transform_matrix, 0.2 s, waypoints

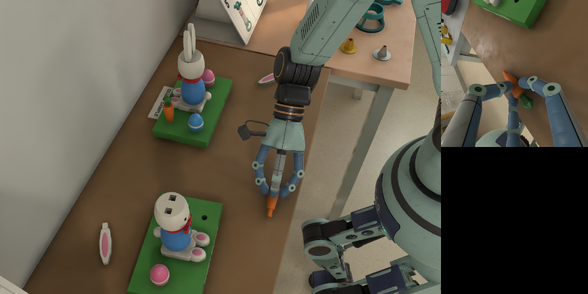R 303 20 26, 18 63 -75, -20 -73 -66, 16, tips 0 -12 144, 17 7 146, -16 7 146. Base. Camera 434 507 807, -3 -61 -79, -100 5 0
matrix: 0.964 -0.195 0.182 0.303 -0.267 -0.727 0.633 0.020 0.009 -0.658 -0.753 0.026; gripper: 0.016; thumb: 0.000 -0.012 0.144; index: 0.017 0.007 0.146; middle: -0.016 0.007 0.146
base: 0.000 0.000 0.000

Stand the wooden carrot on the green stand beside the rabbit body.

matrix: 0.967 -0.115 0.225 0.304 -0.229 -0.780 0.583 0.021 0.108 -0.616 -0.781 0.044; gripper: 0.001; thumb: 0.000 -0.010 0.143; index: 0.006 0.003 0.141; middle: -0.004 0.004 0.141
